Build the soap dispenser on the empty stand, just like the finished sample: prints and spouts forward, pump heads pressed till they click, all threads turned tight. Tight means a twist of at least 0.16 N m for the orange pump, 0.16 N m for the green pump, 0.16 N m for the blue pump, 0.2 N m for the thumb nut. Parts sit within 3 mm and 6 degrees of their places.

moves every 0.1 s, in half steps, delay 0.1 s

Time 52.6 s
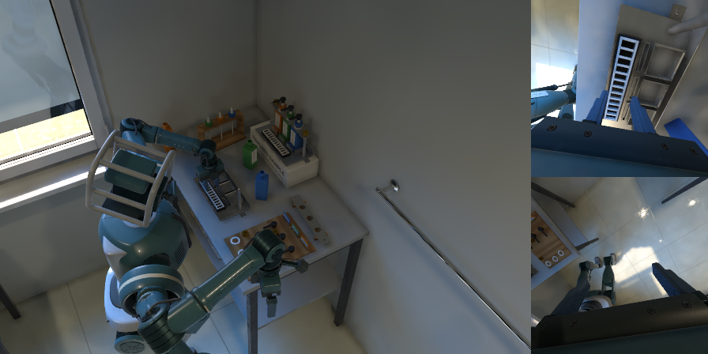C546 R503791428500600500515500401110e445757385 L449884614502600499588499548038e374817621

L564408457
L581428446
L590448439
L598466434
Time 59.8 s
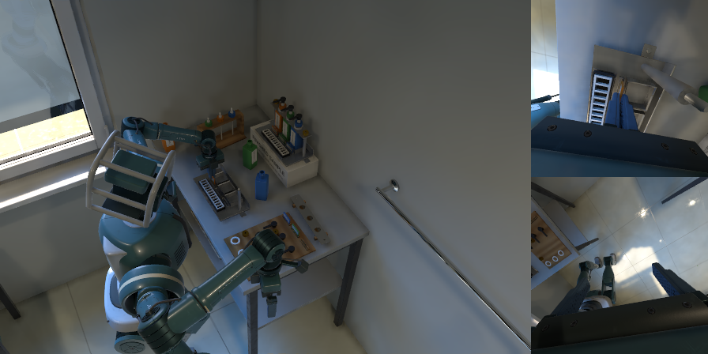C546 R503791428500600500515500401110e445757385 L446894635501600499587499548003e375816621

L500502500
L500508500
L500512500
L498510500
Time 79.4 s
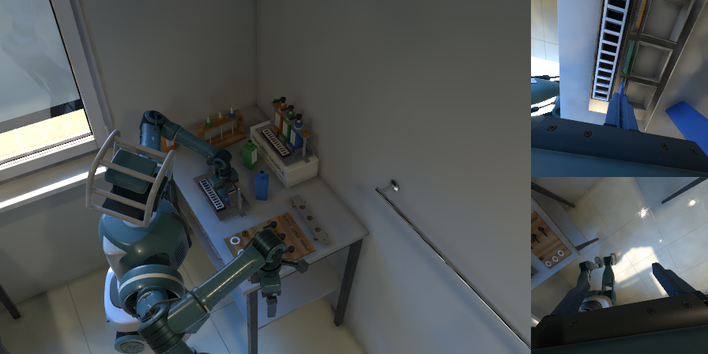C546 R503791428500600500515500401110e445757385 L462894606501600500587499549003e394813627

L500510500
L500512500
L500512500
L500512500
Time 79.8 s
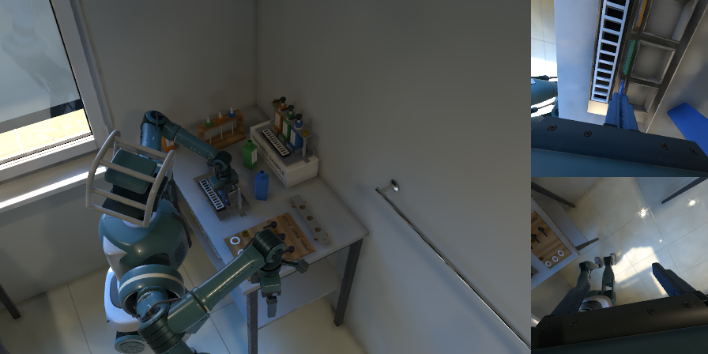C546 R503791428500600500515500401110e445757385 L462896606501600500587499549003e395813627

L500512500
L500512500
L500508500
hold
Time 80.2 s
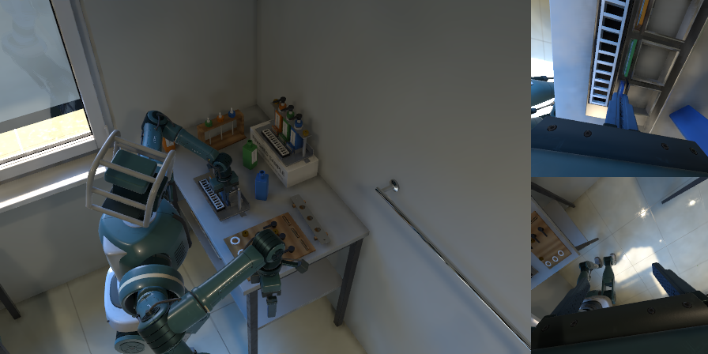C546 R503791428500600500515500401110e445757385 L462898606501600500587499549003e396813627

hold
L500500500500500500510
L500500500500500500509
hold
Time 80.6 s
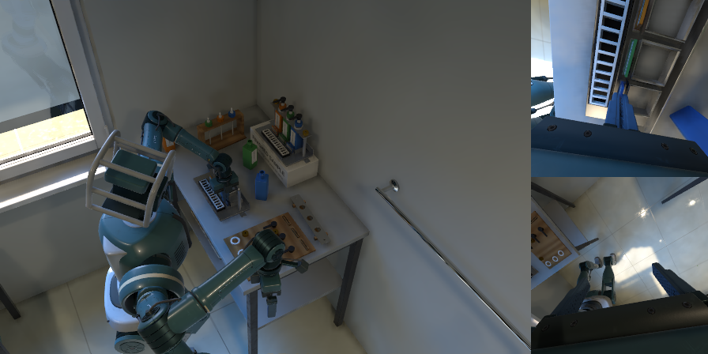C546 R503791428500600500515500401110e445757385 L462898606501600500587499549007e396813627

hold
L500494500
L502468500500502500500
L506438501500504500500
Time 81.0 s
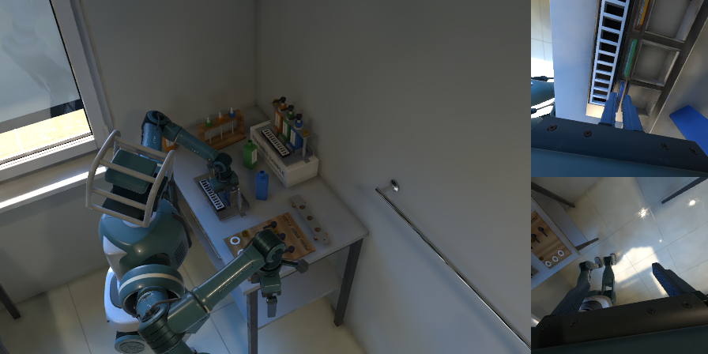C546 R503791428500600500515500401110e445757385 L462897606501600500587499549012e396813627

L523412508500512500500
L544398514500522500540
L564402522500534502540
L583414526500544502540
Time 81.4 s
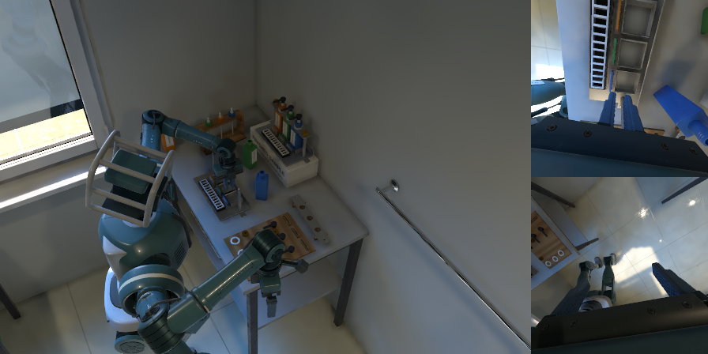C546 R503791428500600500515500401110e445757385 L470875609501600500594499534023e398811627

Re498500500 L597430531500550500540e587480502
L602444532500554500532
L598462533502552500500
L585486528500546500500
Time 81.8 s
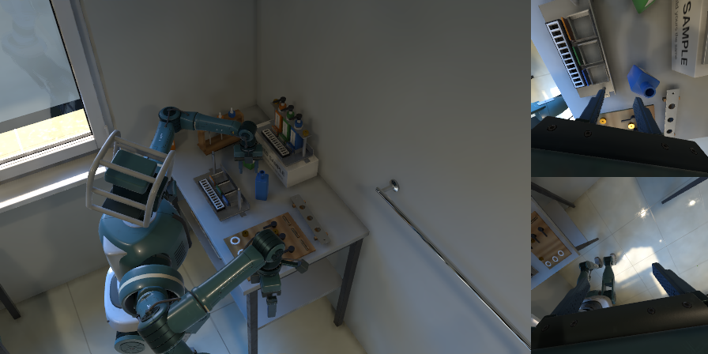C546 R503791428501600500515500401110e445757386 L489863614500600500600500500055e412808627

L560506520500532500500
L531516511502516498500
L510518503502506498500
L502512502
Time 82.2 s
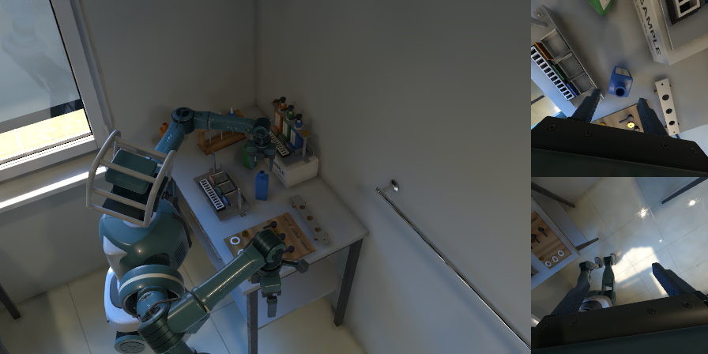C546 R503791428500600500515500401110e445757386 L500864618500600500598500480064e425807625

hold
L500504500
hold
hold
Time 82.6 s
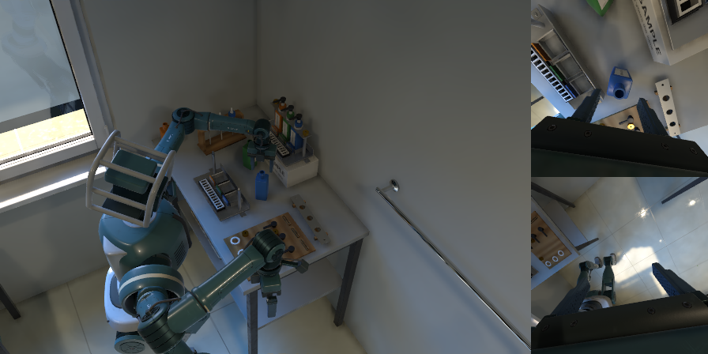C546 R503791428500600500515500401110e445757386 L500865618501600500598499480064e425807625

hold
L500524500
L500548500
L500560502
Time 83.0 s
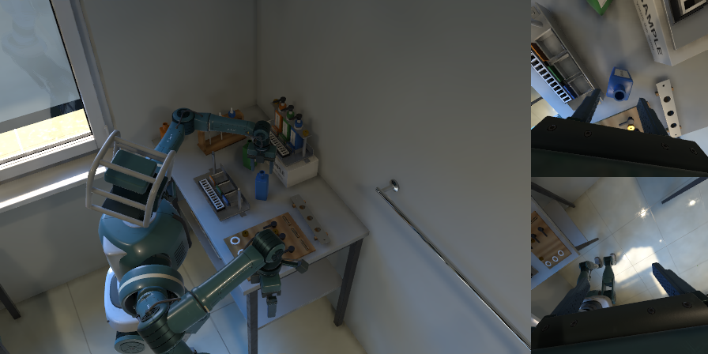C546 R503791428500600501515500401110e445757386 L500869618501600500598499480064e425808625

L500558500
L500550500
L500536500
L500520500
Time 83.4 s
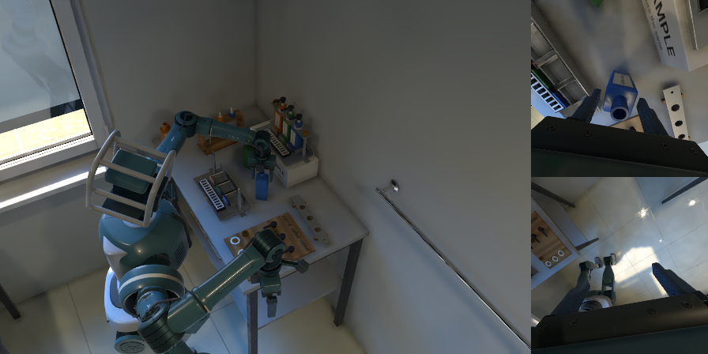C546 R503791428500600500515500401110e445757386 L500880618500600500598500480064e426811624

hold
hold
L500498500500500500480
hold
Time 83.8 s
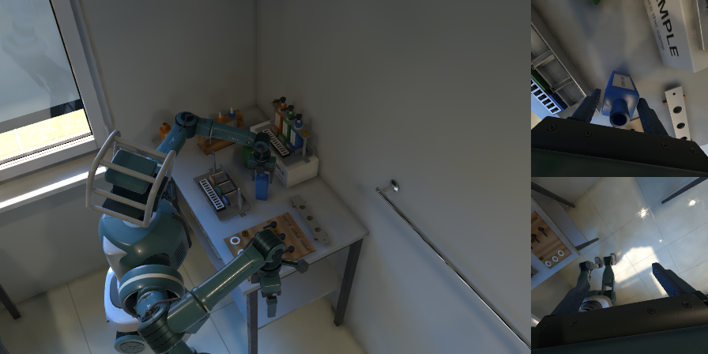C546 R503791428500600500515500401110e445757386 L500882618501600500598499480064e426812624

hold
hold
hold
hold
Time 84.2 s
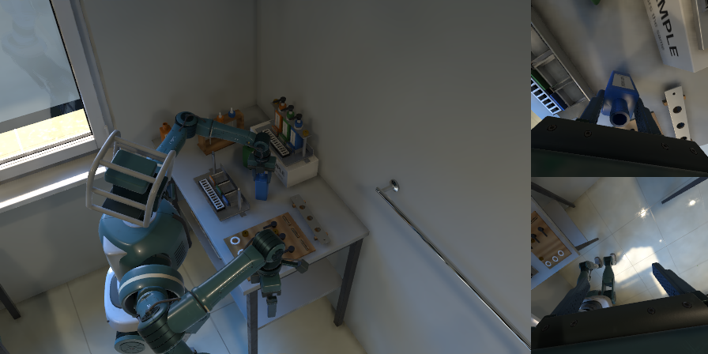C546 R503791428500600500515500401110e445757386 L500882618501600500598499480049e426812624

hold
hold
L494478499500488500500
L486458497500472500500
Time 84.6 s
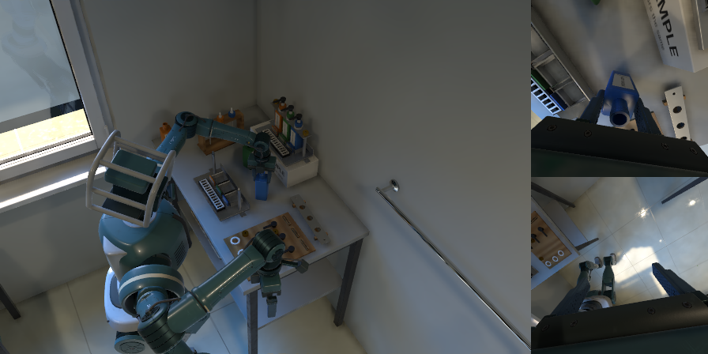C546 R503791428500600500515500401110e445757386 L500882618500600500598500481049e426812624

Re500500500 L475454492500446500500e473482507
L463462490500420500500
L457472488500406500500
L457480488500404500500
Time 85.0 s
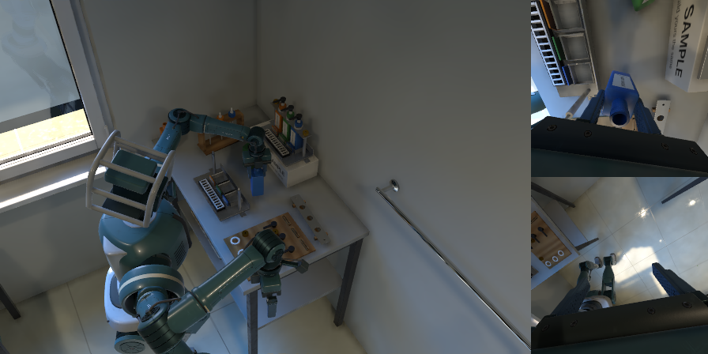C546 R503791428500600500515500401110e445757386 L494872616501600501596499528049e420809626

L457484488500404502500
L457486488498402500500
L455490488500402500500
L455492488500402500500
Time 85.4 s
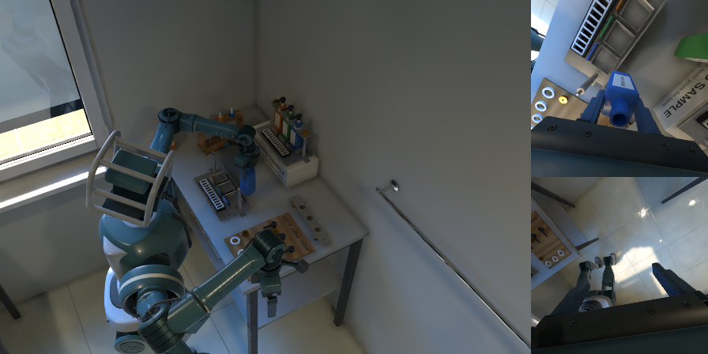C546 R503791428500600500515500401110e445757386 L484869614501600501553499585049e411810627

L457494488500402500500
L457500488500404500500
L461504490500414500500
L465508491500426500500
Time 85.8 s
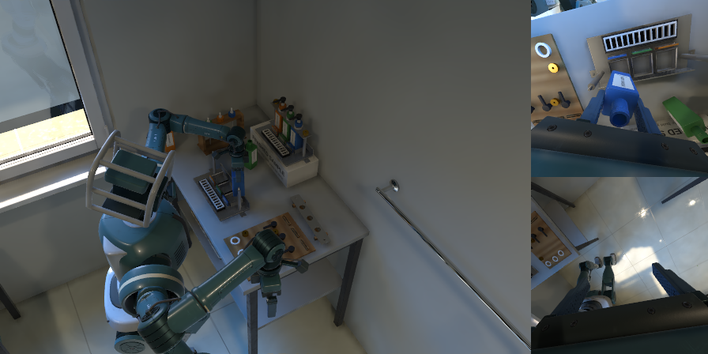C546 R503791428500600500515500401110e445757386 L474869611501600501484499599049e402811627

L475512494498448502500
L487514495498470502500
L496512498500486500500
L498508500
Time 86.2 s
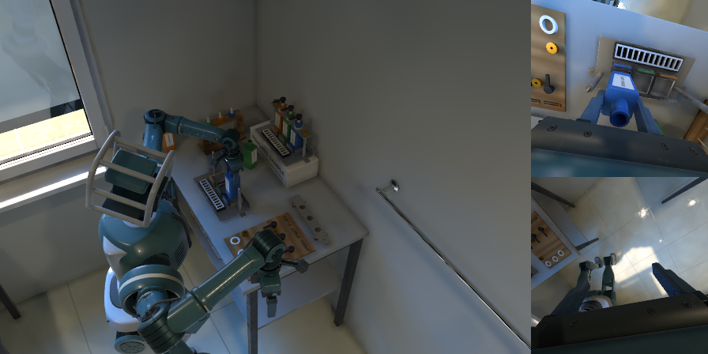C546 R503791428500600500515500401110e445757386 L470871610500600500452500588049e397811627

L498504500
L500502500
hold
hold
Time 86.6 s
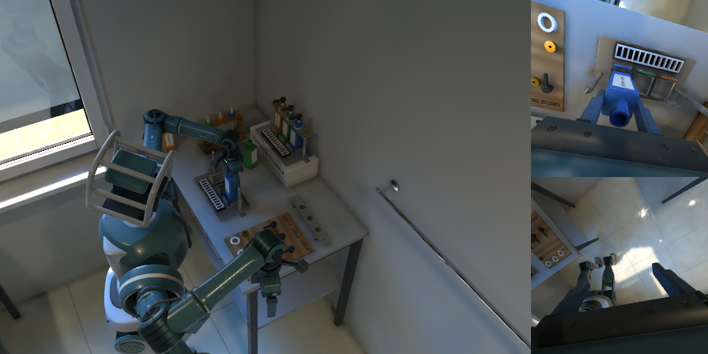C546 R503791428500600500515500401110e445757386 L470872610500600501451499587049e397811627

hold
L502506500
L502516500
L500522500
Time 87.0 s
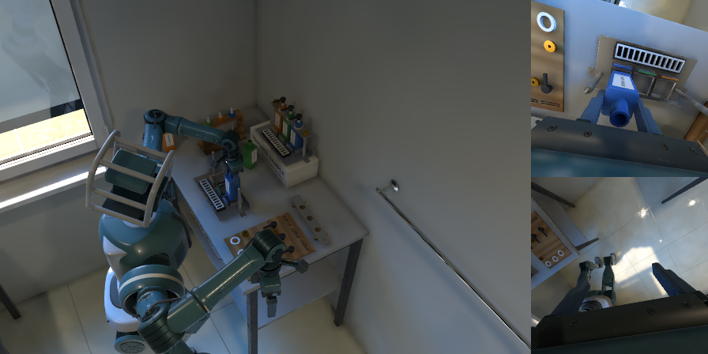C546 R503791428500600500515500401110e445757386 L470873610500600501451499587049e397811627

L500524500
L500526498
L500528498
L500518500
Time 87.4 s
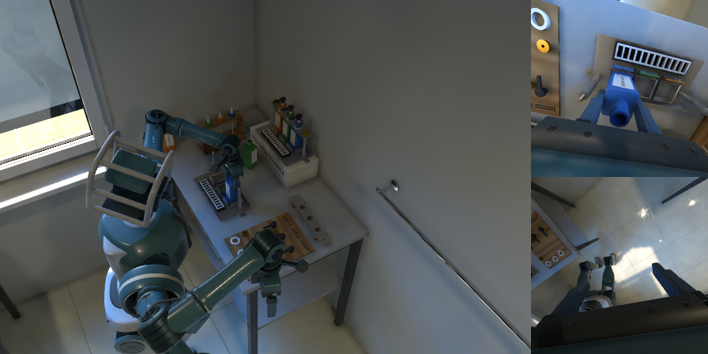C546 R503791428500600500515500401110e445757386 L470879610500600501451499587049e398812627

hold
hold
hold
L500500500
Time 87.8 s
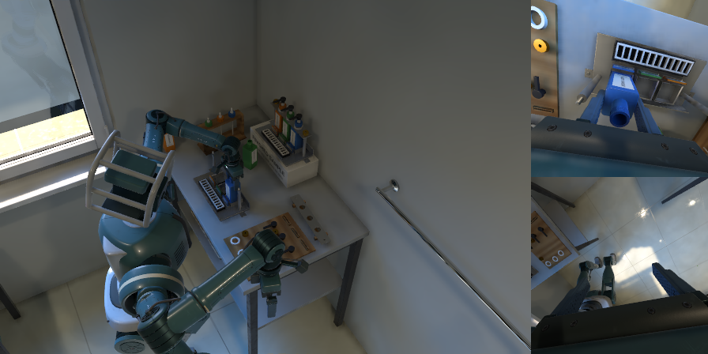C546 R503791428500600500515500401110e445757386 L470880610500600501452500587049e398812627

hold
hold
hold
L500500500500500500510
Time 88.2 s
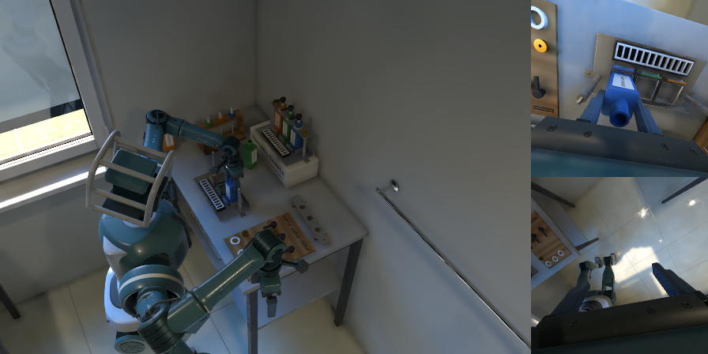C546 R503791428500600500515500401110e445757386 L470880610500600501451499587049e398812627

L500500500500500500506
hold
hold
L500490500
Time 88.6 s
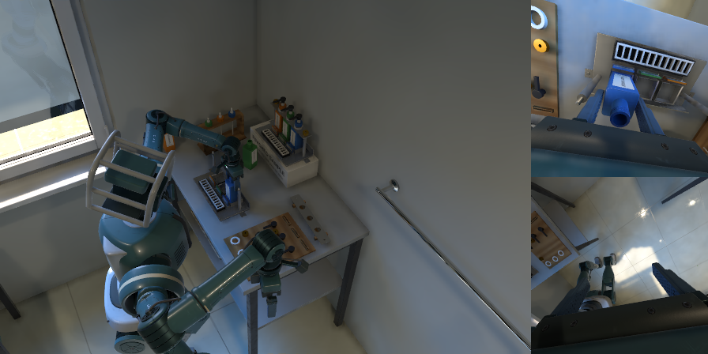C546 R503791428500600500515500401110e445757386 L470880610500600501451499587055e398812627

L500466500
L500442502
L500430504
L506432518500496500500
